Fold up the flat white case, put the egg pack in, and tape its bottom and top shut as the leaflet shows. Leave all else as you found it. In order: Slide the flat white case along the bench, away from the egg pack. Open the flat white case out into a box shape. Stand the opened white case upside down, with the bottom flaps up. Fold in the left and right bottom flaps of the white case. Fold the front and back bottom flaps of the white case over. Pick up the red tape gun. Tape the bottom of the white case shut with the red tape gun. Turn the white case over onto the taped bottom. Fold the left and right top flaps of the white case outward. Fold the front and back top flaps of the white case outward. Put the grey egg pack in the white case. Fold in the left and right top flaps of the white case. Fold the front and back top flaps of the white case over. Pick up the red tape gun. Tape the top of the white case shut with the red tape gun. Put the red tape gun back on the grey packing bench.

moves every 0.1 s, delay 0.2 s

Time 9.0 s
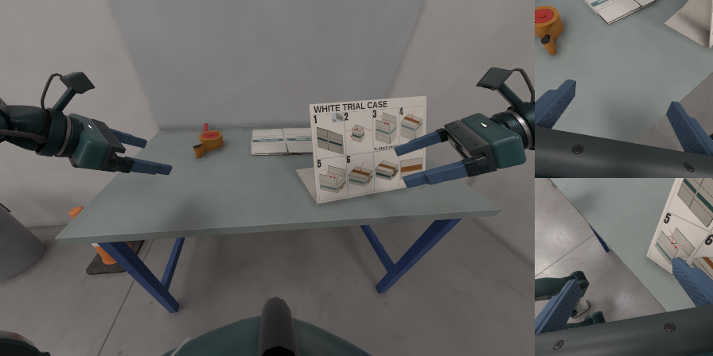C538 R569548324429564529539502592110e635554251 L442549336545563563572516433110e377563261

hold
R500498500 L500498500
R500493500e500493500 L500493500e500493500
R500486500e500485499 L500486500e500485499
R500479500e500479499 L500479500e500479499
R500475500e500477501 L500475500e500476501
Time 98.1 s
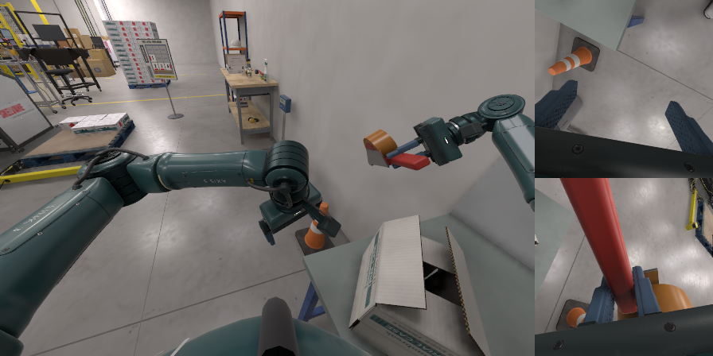C538 R586565359424564512448429548022e617558283 L522588316513597521410521461106e441547314

R460496511486503509500e481500516 L525498495502516506500
R461497510486503509500e481500516 L525498495503516506500
R460498508486502508500 L526497496503516507500
R461497507486502508500 L525497496502515507500
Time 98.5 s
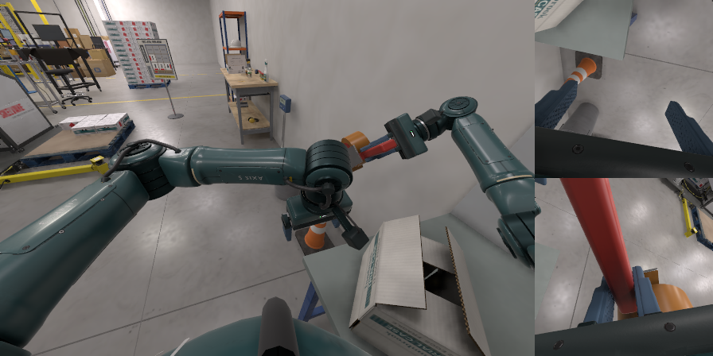C538 R568564364416554502461436566022e608558291 L533587314508597522402512485106e455543314

R460498506485502508500 L526497496502516507500
R462499505485502507500 L524498496502515506500
R462499504485501506500 L515499497502509503500
R461498502485500506500 L505499499501503501500
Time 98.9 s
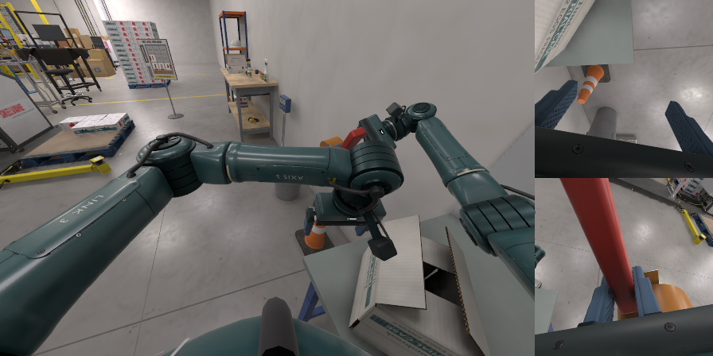C538 R551564366410544493469450581022e598559298 L544586312503597523400501509106e468539311

R460498501484500506500
R460499501484501505500
R460499500484500505500
R464499499485500505500
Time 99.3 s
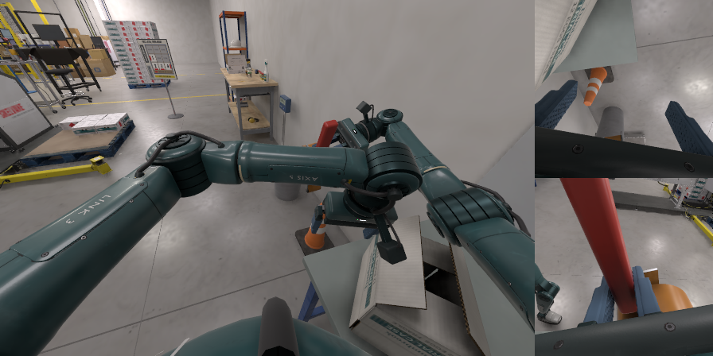C538 R534564367407533483473470591022e587560302 L545586312502597524401500511106e470539311

R478499499491500503500
R493499499497500501500
hold
hold
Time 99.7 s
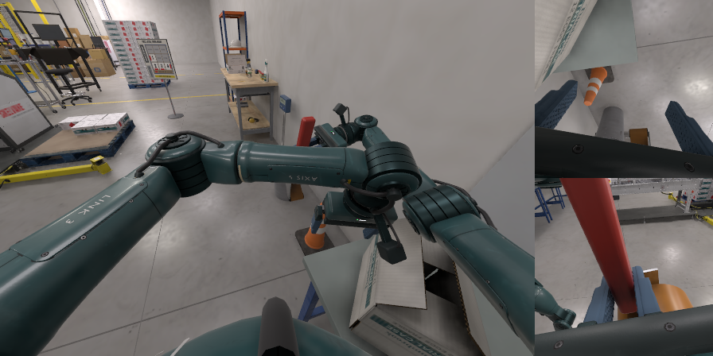C538 R524564367406526478474483595022e580560304 L545586312503597524401500511106e470539311

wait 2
R500497500 L500498499
R500490500e502489500 L500491499e500492500
R500481500e502480500 L500483500e500483500
R501475499e501476500 L500477500e500478500
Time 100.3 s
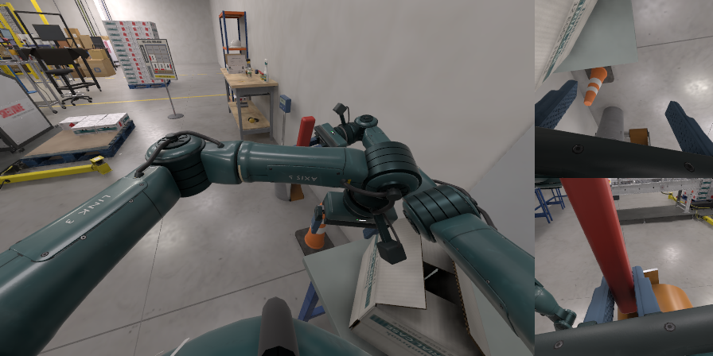C538 R524563367406526478474483595022e581559304 L545585312502597524401500511106e470538311

R500475499e500477500 L500476499e500477500
R500477500e500477500 L500477500e500477500
R500483500e500481500 L500483500e500481500
R500491500 L500491500
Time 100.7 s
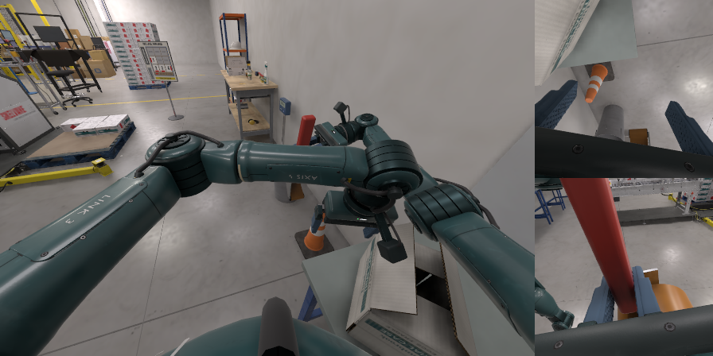C538 R524563367406526478474483595022e581558304 L545585312503597524401500511106e470537311

hold
R500499500
hold
hold
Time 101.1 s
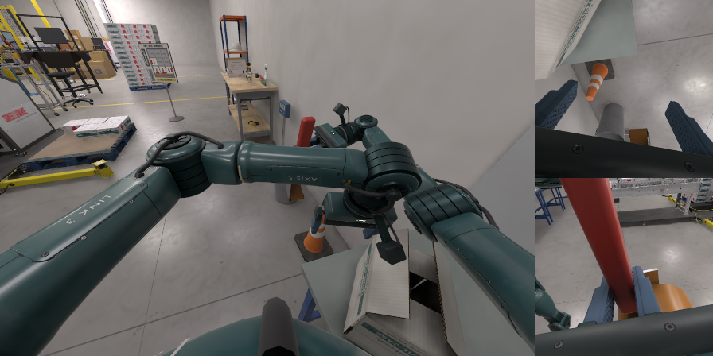C538 R524564367406526478474483595022e581560304 L545586312503597524401500511106e470539311

hold
B501501495
B502503486
B504506475
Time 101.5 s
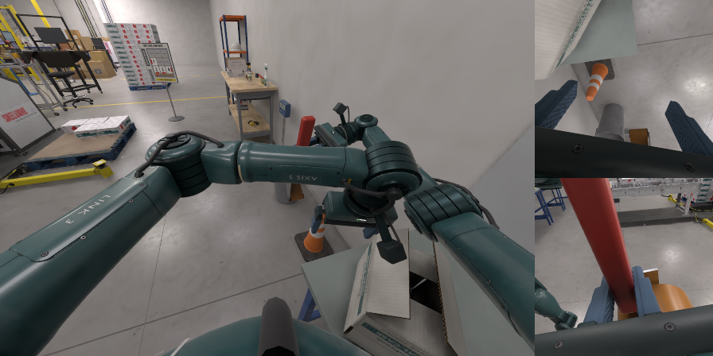C538 R524563367406526478474483595022e581560304 L545586312503597524401500511106e470539311

B506508464
B509510454
B510511444
B511513436
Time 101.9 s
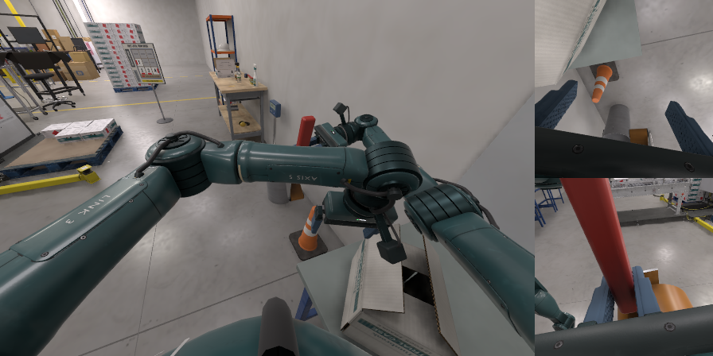C538 R524563367406526478474483595022e582560303 L545586312503597524401500511106e471539312

B512514431
L500500499 B514515427
B514516423
B514516421
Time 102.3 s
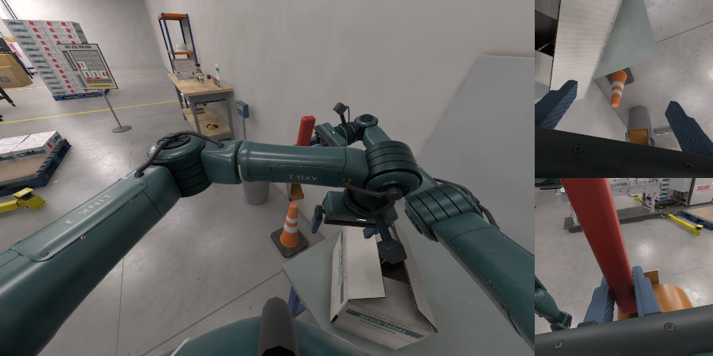C538 R524563367406526479474483595022e582560303 L545586312502597524401500511106e472539313

B514516422
B514515424
B513514427
B512513435
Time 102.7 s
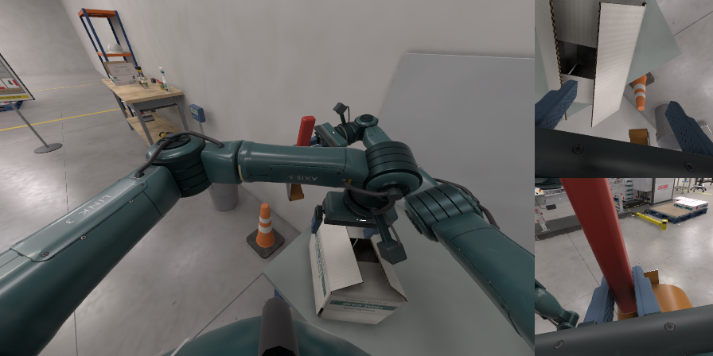C538 R524563367406526479474483595022e583560303 L545586312502597524401500511106e472539313

B511512441
B509511448
B507509458
B505507469
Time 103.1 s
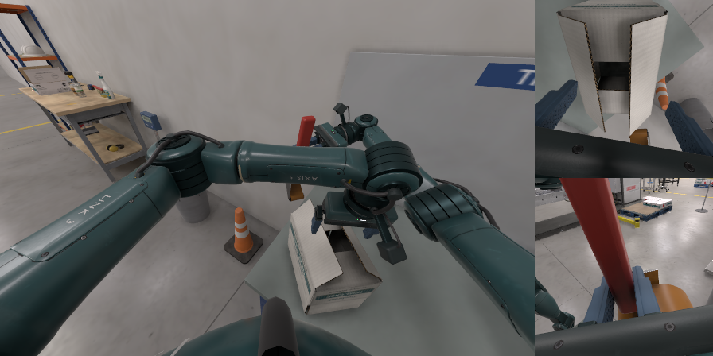C538 R524563367406526479474483595022e582560303 L545586312502597524401500511106e471539312

B503504480
B502502491
hold
hold
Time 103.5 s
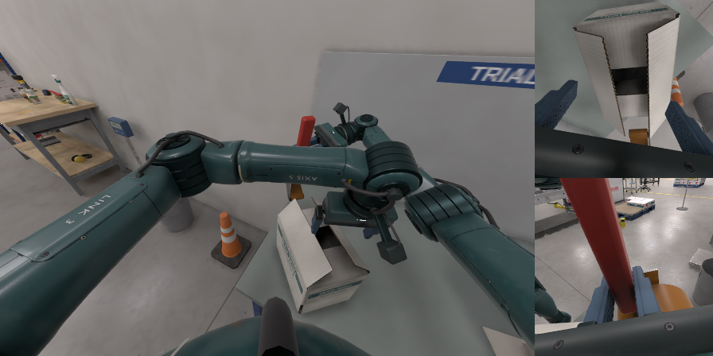C538 R524563367406526478474483595022e581560304 L545586312502597524401500511106e470539311

hold
hold
hold
hold
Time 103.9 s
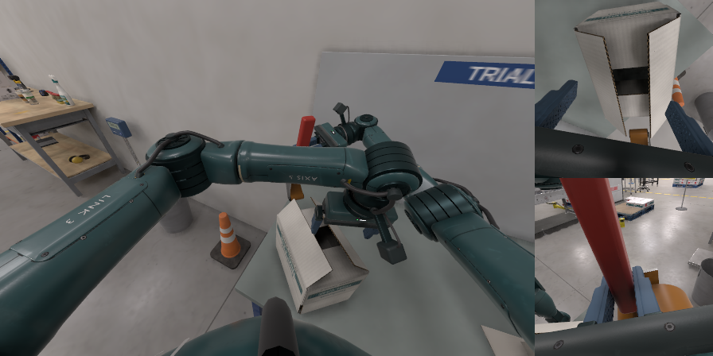C538 R524563367406526478474483595022e581560304 L545586312503597524401500511106e470539311

L500519498
L500537496500501500492
L500537496
L500526499501500500479
L500520500
